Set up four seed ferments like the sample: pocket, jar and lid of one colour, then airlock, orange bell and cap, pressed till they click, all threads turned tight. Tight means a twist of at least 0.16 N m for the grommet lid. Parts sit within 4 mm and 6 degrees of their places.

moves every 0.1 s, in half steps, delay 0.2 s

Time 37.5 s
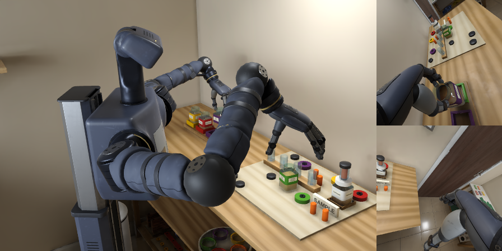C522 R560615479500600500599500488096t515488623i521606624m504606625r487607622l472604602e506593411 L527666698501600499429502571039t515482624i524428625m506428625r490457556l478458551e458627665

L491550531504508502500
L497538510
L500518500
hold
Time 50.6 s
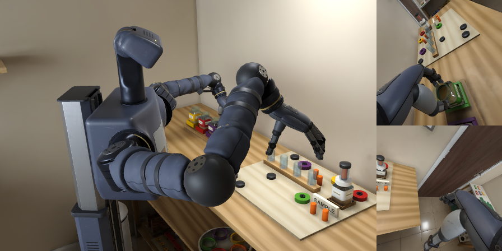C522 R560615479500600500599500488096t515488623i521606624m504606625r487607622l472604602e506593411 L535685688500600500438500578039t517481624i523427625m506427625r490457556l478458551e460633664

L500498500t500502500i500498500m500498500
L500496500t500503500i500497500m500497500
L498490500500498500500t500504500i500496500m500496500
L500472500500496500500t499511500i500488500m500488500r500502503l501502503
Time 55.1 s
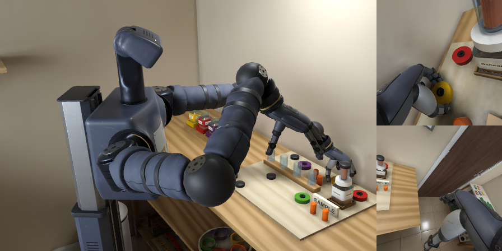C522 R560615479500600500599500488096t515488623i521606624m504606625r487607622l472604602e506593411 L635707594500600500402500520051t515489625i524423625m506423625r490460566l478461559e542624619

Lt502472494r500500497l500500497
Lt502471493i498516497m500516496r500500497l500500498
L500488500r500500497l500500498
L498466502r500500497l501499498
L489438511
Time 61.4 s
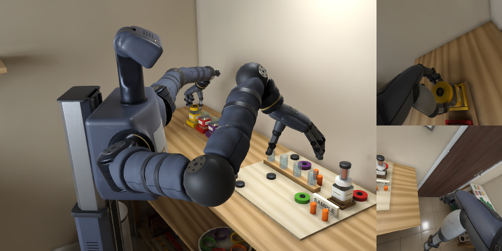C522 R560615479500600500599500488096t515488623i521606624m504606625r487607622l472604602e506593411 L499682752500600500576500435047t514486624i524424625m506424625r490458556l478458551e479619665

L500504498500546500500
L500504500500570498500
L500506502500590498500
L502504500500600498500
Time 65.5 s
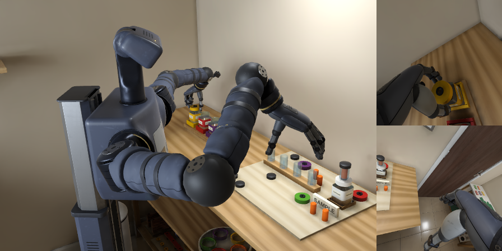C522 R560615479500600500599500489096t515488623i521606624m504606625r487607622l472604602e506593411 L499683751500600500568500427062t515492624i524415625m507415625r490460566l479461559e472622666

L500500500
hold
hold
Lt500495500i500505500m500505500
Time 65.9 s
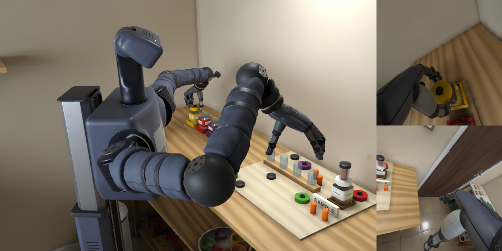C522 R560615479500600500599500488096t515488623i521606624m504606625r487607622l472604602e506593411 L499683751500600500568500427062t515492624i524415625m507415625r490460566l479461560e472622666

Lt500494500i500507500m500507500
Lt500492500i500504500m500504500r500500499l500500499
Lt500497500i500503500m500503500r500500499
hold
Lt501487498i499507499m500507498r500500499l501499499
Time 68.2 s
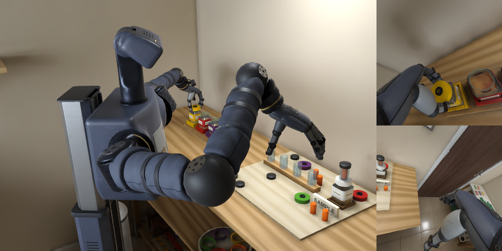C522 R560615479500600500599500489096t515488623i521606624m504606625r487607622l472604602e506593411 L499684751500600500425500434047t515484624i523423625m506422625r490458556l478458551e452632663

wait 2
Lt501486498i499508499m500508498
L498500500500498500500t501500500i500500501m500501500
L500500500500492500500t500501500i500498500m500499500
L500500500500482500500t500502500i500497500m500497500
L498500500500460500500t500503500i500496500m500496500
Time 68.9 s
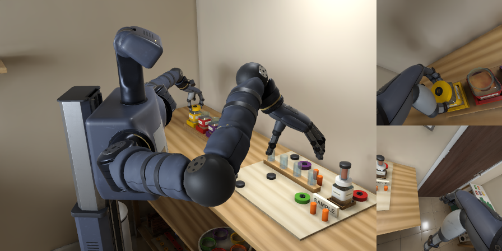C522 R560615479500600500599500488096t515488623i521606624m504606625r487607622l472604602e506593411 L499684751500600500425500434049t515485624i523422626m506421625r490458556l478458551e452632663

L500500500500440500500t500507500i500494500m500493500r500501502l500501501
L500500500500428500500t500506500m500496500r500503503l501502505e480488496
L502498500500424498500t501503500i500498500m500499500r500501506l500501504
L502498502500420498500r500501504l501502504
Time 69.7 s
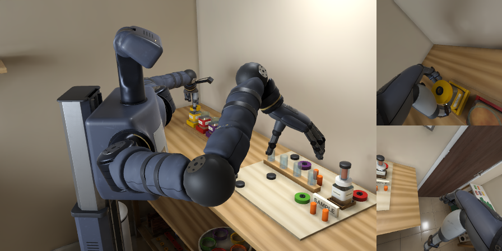C522 R560615479500600500599500489096t515488623i521606624m504606625r487607622l472604602e506593411 L499684751500600500511500401063t515492624i524415626m506415625r490460562l478461557e453625664

L502498500500424500500r500500502
L502494500500464500500r500500502
hold
hold
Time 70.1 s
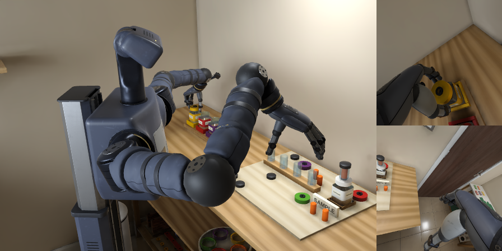C522 R560615479500600500599500488096t515488623i521606624m504606625r487607622l472604602e506593411 L499683752500600500567500426062t515492624i524415626m506415625r490460565l478461559e471621666

L498500500500500500500
hold
L502500500t500494500i500504500m500505500
Li500507500m500508500
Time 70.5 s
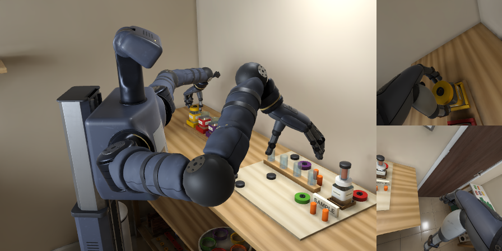C522 R560615479500600500599500488096t515488623i521606624m504606625r487607622l472604602e506593411 L498683751500600500568500427062t515492624i524415626m506415625r490460566l478461559e471621666

Lt500491500i500503500m500504500r500500499
Lt500501500i500503500m500503500r500500501
Li500505500m500501500
Lm500501500
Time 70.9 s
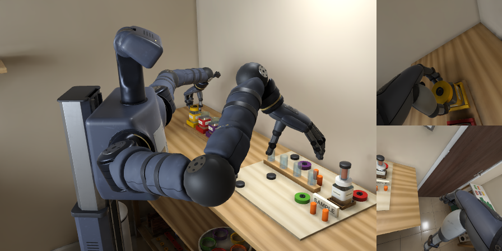C522 R560615479500600500599500488096t515488623i521606624m504606625r487607622l472604602e506593411 L499683751500600500568500427051t515486624i524420626m506420626r490460565l478461559e472621666

Lt500494499i500502499m500503499r500500499
Lt501482498i499507499m500508498r500500497l501500498
Lt502472495i499512498m500513497
Lt502471494i499514497m500514496r500500497l501499497
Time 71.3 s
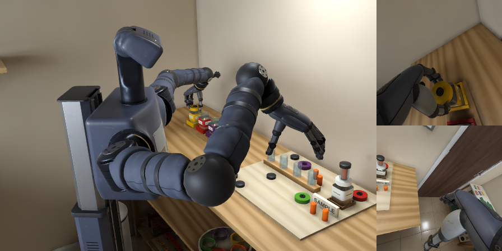C522 R560615479500600500599500489096t515488623i521606624m504606625r487607622l472604602e506593411 L499683752500600500568500427050t515487624i524422625m506422625r490460566l478461559e472621666

L500500500500506500500t502471494i499516497m499515496r500500497
L500500500500526500500r500500497l500500498
L500500500498548500500r500500497l500500498
L500502500500570500500t501471493m500515496r500500497l500500498e414528492
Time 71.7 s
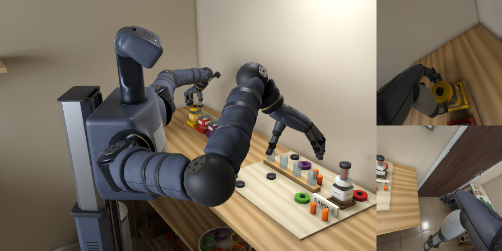C522 R560615479500600500599500489096t515488623i521606624m504606625r487607622l472604602e506593411 L499683752500600500565500424047t516485624i524423625m506423625r490460562l479460556e468622666

L500502500500586498500
L500502498500594498500r500499497l500499498
L500502500500592500500
L500502500500586500500
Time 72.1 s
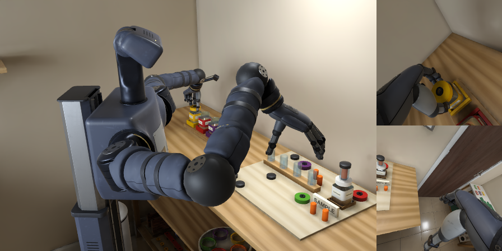C522 R560615479500600500599500489096t515488623i521606624m504606625r487607622l472604602e506593411 L499683752500600500516500401047t516485624i524423625m506423625r490460559l479460554e451627664

L500500500500578498500r500499499l500499498
L500500498500574498500
L500502500500574500500
L500500500500568500500r499499499
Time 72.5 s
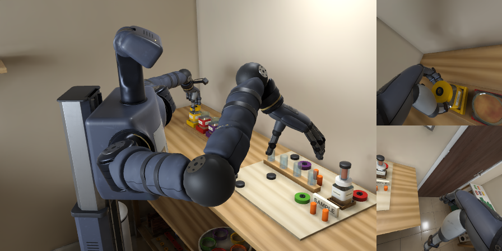C522 R560615479500600500599500489096t515488623i521606624m504606625r487607622l472604602e506593411 L499683752500600500462500408047t516485624i524423625m506423625r490459557l478459552e447629662

L502500498502544500500
hold
hold
L500500500
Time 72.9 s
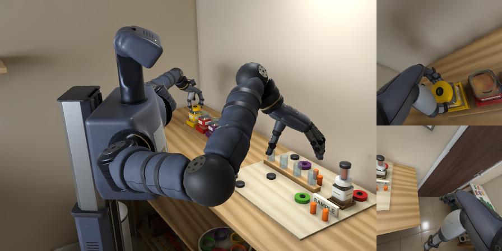C522 R560615479500600500599500489096t515488623i521606624m504606625r487607622l472604602e506593411 L499684752500600500425500434047t515485624i524424625m506423625r490458556l478458551e453632663

hold
Lt501477496i498511498m500511497r500499500
Lt500492499i499504499m500504499
L500500500500498500500t500501500i500499500m500499500r500501500
L500500500500492500500t500502500i501498500m500498500r500501500
L498500500500482500500t500502500i501497500m500497500
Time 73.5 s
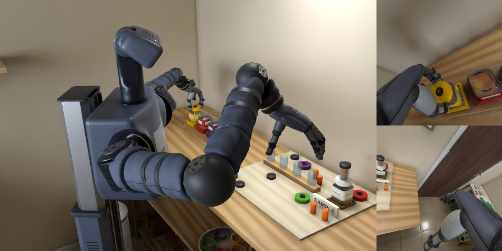C522 R560615479500600500599500488096t515488623i521606624m504606625r487607622l472604602e506593411 L499684752500600500425500434049t515487624i524423625m506422625r490457556l478458551e453632663

L498500500500460500500t501503500i500496500m500496500
L498500500500438500500t501505500i500494500m500494500r500500503l500501503
L500500498500428500500t500503500i499495500r500501503e476482498
L500498498500424498500t500501500r500501507l501502506
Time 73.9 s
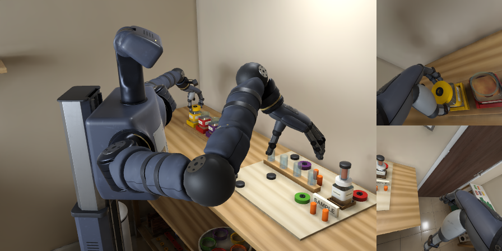C522 R560615479500600500599500488096t515488623i521606624m504606625r487607622l472604602e506593411 L499684752499600500441500419056t515490624i524419625m506418625r490458556l478458551e447630662

L500498500500420498500l501501503
L502500500500414500500
L502500500500404500500r500500502l500500502
L500500500500398500500r500500502
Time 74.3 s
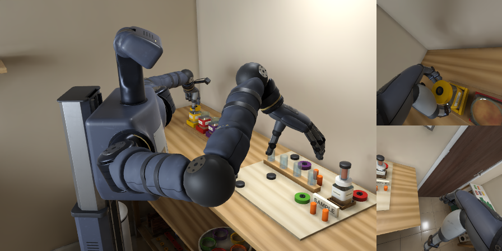C522 R560615479500600500599500488096t515488623i521606624m504606625r487607622l472604602e506594411 L499684751500600500494500400062t515492624i524415625m506415625r490460563l479460556e450625664

L500500498498398500500r500500502
L502496498500424500500l500500502
L502494500502464500500
L498496500500490500500
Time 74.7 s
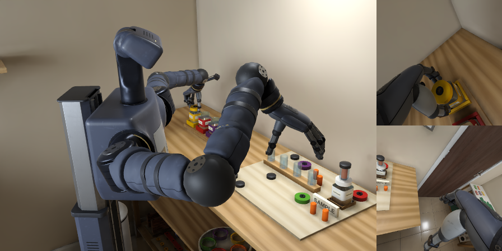C522 R560615479500600500599500489096t515488623i521606624m504606625r487607622l472604602e506594411 L499684751500600500555500417062t515492624i523415625m506415625r490460565l478460558e465622666

hold
Lt500499500i500501500m500501500
Lt500490500i500510500m500509500
Lt500496500i500502500m500502500l501500500
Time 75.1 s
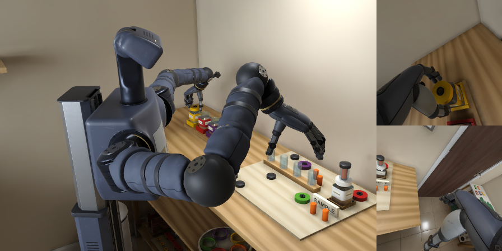C522 R560615479500600500599500489096t515488623i521606624m504606625r487607622l472604602e506594411 L498683752500600500568500427062t515492624i523415625m506415625r490460566l478461559e472620666

Lt501487499i500506500m500506499r500500498l501500498
Lt500501500i501500500m500505500r500500501l501500500
L500500500m500504500r500500501
Lt500491499i499504500r500500501
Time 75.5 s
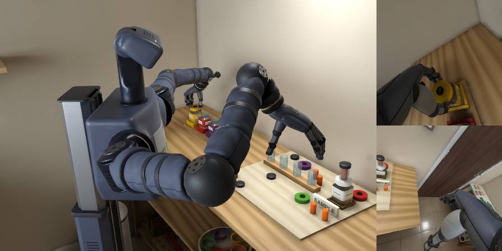C522 R560615479500600500599500488096t515488623i521606624m504606625r487607622l472604602e506594411 L499683751500600500568500427050t515486624i524420625m506421625r490460565l479461558e472620666

Lt501477496i499510499m500507498r500500497l500500498
Lt502469493i498514498m500512497
L500502498500514500500t502472494r500500497l500500497
L500502500500536500500t502471493i498516497m500515496r500500497l501500498
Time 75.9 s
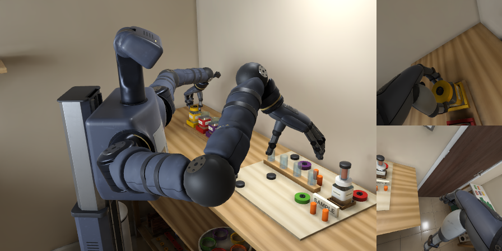C522 R560615479500600500599500488096t515488623i521606624m504606625r487607622l472604602e506594411 L499683751500600500568500427047t515484624i524421625m506421625r490460564l479460558e472620666

L498502500498562498500l501499498e414524494
L498502500498582498500r500500497l501499498
L500502500500590498500
L500502500502592500500r500499497l500500498
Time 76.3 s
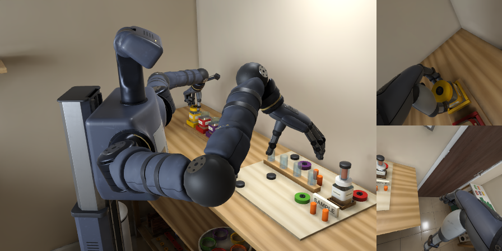C522 R560615479500600500599500489096t515488623i521606624m504606625r487607622l472604602e506593411 L499683751500600499540499408047t515483624i524422625m506421625r490460561l479460555e462623666

L500502498500590500500
L500502500500582500500r500499497l500500498
L500502500500576498500
L500502500500574498500
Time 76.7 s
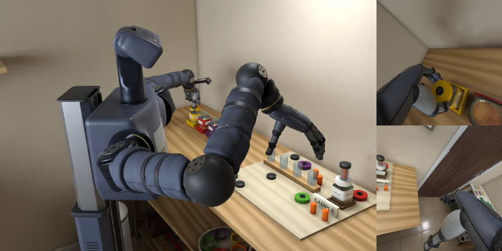C522 R560615479500600500599500489096t515488623i521606624m504606625r487607622l472604602e506593411 L499684751499600500468500405047t515483624i524422625m505421625r490459558l479460553e446628662

L500502500500572500500r499499499l500499499
L500500498500556502500
L500500498500528500500
L500500498500508500500
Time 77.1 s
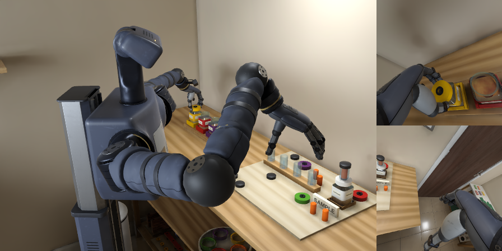C522 R560615479500600500599500488096t515488623i521606624m504606625r487607622l472604602e506593411 L499684751500600500427500431047t515484624i524422625m505422625r490458556l478459551e451631663

hold
hold
L500502500t501485498i499508499m500507499
Lt500499500i500500501m500501500
L500500500500492500500t500501500i500498500m500499500
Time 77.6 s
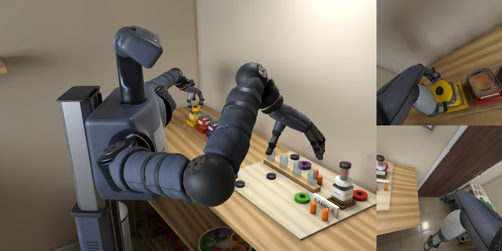C522 R560615479500600500599500488096t515488623i521606624m504606625r487607622l472604602e506593411 L499684751500600500425500434047t515484624i524422625m505421625r490458556l478458551e452631663

L500502500500482500500t500502500i500497500m500497500
L500502500500460500500t501503500i500496500m500496500
L500500500500438502500t501507500i500494500m500493500r500501502l500501501
L500498500500428500500i500497500m501497500r501503503l500501504e480482498
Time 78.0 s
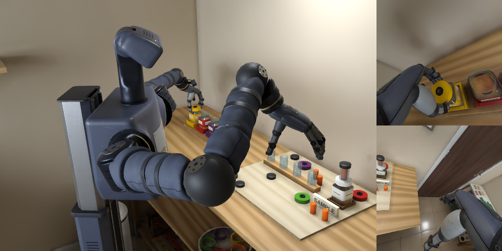C522 R560615479500600500599500488096t515488623i521606624m504606625r487607622l472604602e506593411 L499684751500600500436500423054t514487624i524418626m505418625r490458556l478458551e448631663

L500498500500426500500t500503500r500501506l500501503
L502500500500424498500r500500504l501501505
L502500500500418500500r500501503l501501504
L500500502500406500500r500500502l501501504
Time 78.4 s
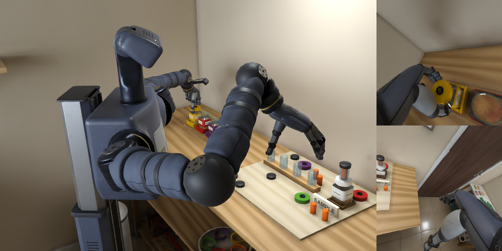C522 R560615479500600500599500488096t515488623i521606624m504606625r487607622l472604602e506593411 L499684751500600500485500401062t515492624i524415626m506415625r490460561l478460555e447626663

L500498502500398500500r500500502l500500502
L500500500500396500500r500500502
L502498498500420500500r500500502l500500501
L502494498500460500500
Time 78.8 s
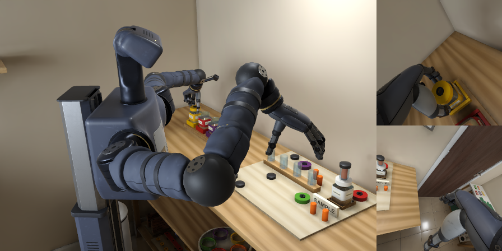C522 R560615479500600500599500488096t515488623i521606624m504606625r487607622l472604602e506593411 L498684752500600500554500416062t515492624i524415626m506415625r490460564l478461559e465621666

Lr500499501
hold
L500500500500500500500
hold
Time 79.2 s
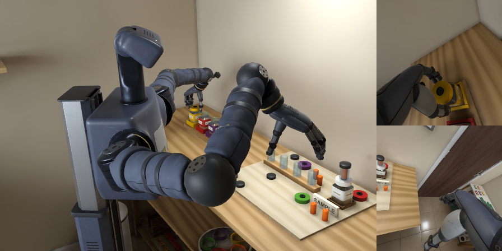C522 R560615479500600500599500488096t515488623i521606624m504606625r487607622l472604602e506593411 L498683751500600500568500427062t515492624i524415626m506415625r490460566l479461560e472620666

L502500500
Lt500492500i500508500m500508500
Lt500497500i500501500m500501500
Lt501488499i499505499m500505499r500500498l500500498
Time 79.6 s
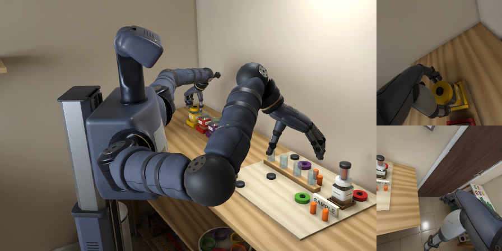C522 R560615479500600500599500488096t515488623i521606624m504606625r487607622l472604602e506593411 L499684752500600500568500427059t515491625i524417626m506417625r490460566l479461560e472620666

Lt500496500i500505500m500505500r500500501l501500500
Lt500502500i500505500m500505500r500500501
Lt500494500i500502500m500501500r500500501
Lt501480497i499506499m500505499r500500497l500500498
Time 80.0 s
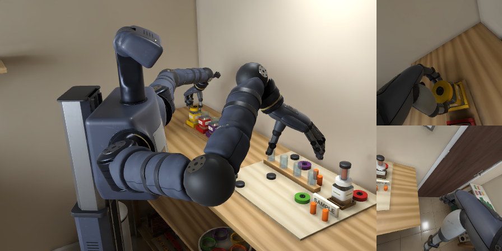C522 R560615479500600500599500488096t515488623i521606624m504606625r487607622l472604602e506593411 L499683752500600500568500427051t515487625i524421626m506422625r490460566l479461559e472620666

Lt502470493i499511498m500510497
L500502500500512500500t502471493i499513498m500512497r500500497l500500497
L500502500500534500500t502471492i499516497m500515496r500500497l501500497e448518501
L498502502500558500500t502472493r500500497
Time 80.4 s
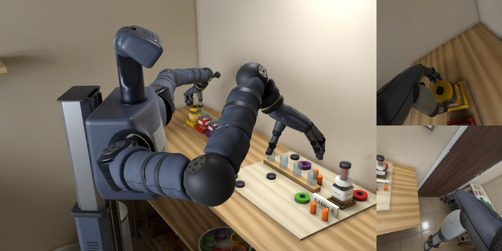C522 R560615479500600500599500488096t515488623i521606624m504606625r487607622l472604602e506593411 L499684751500600500566500425047t515483624i524421625m506421625r490460563l479461557e471620666

L498502502500574500500r500500497l501499498
L500502502500582500500t503471493r500500497l500500498
L502502502500586498500
L502502502500584498500i498515498r500499497l500500498
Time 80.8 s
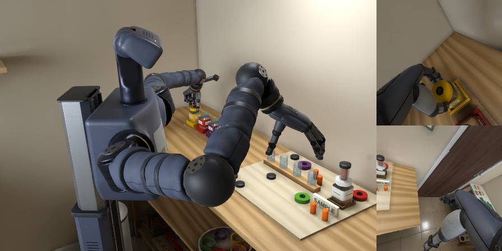C522 R560615479500600500599500488096t515488623i521606624m504606625r487607622l472604602e506593411 L499684752499600500521500402047t515484624i524422625m506422625r490460560l479460554e454624665

L500502502500580500500
L502502502500576500500
L502502502500570500500m500513497r499499499l500499499
L502502500500564500500
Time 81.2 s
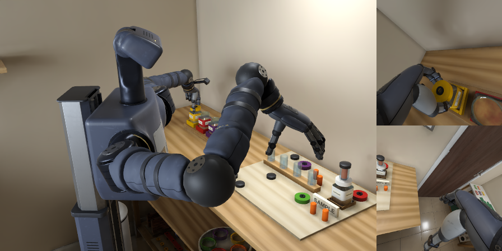C522 R560615479500600500599500489096t515488623i521606624m504606625r487607622l472604602e506593411 L499684752500600500462500407047t517484624i524422625m506422625r490459557l479460552e447627663

L504502500500552500500
L504502500500540500500t497470492r500498499l500499499
L504502498500530500500
L504502498502522500500
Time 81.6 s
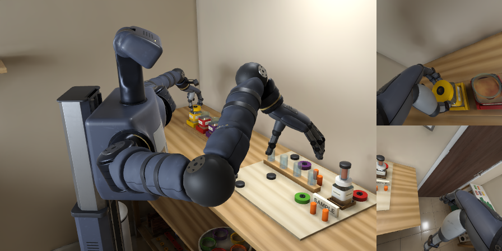C522 R560615479500600500599500489096t515488623i521606624m504606625r487607622l472604602e506593411 L499684752500600500431500428047t520484624i523422625m506423625r490458556l478459551e452631663

Lt494470492
hold
L502500500500500500500t492470492
hold
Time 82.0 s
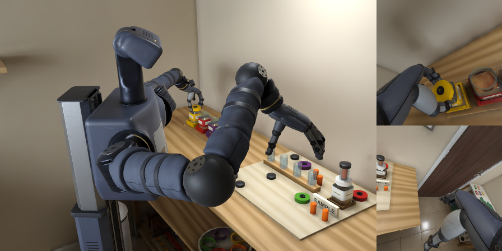C522 R560615479500600500599500489096t515488623i521606624m504606625r487607622l472604602e506594411 L499684752501600500425501434047t521484624i523422625m506423625r490457556l478458551e454631664

Lt491470492m501511497
hold
Lt490470492
L500500500500500500500
Lt489469492i500514498
hold
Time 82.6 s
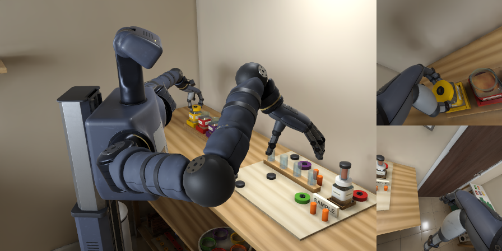C522 R560615479500600500599500488096t515488623i521606624m504606625r487607622l472604602e506593411 L499684752501600500426501432047t520485624i523422625m506423625r490457556l478458551e453631664

hold
Lt492471493
L502502500502506502500t494486498i500507499m501505499
L502502500502508502500t500501500i500499500m500499500
Lt500501500i500498500m500498500
Lt500502500i500496500m500497500
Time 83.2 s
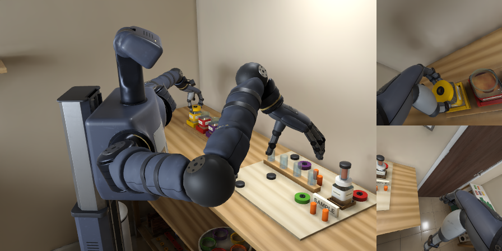C522 R560615479500600500599500488096t515488623i521606624m504606625r487607622l472604602e506593411 L499684752501600500426501433048t519486625i523422625m506423625r490457556l478458551e454631664

L498498500t499502500i500496500m500496500
L498490500500500500500t498508500i500492500m500492500r500502502l500501502
L500472500t496509499i500493500m500492500r500501504l500501503
L503452494500504502500t496506500r500503504l501502506
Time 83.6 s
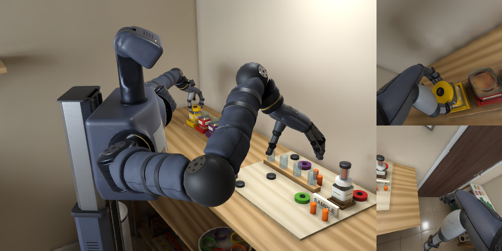C522 R560615479500600500599500488096t515488623i521606624m504606625r487607622l472604602e506593411 L499683752500600500425501434056t520490625i523418625m506419625r490457556l478458551e453631664

L517434473500514502500t497501500m500497500r500501506l500500504
L533428451500522500500i501499500r500501503l500500502
L549444426500526500500r500500502l500500502
L559468409500528502500r500500502
